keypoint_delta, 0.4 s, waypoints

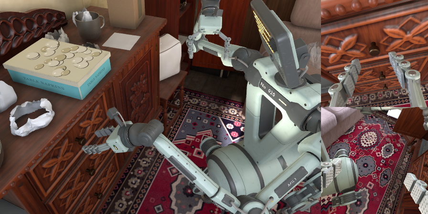R 177 509 822, -6 63 -77, -100 -3 6, 116. L -216 641 538, -78 54 33, 40 0 92, 59. Camera 1487, 0 67 74, 100 0 0

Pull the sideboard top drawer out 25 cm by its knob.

R500500500 L490505504499502493502500507
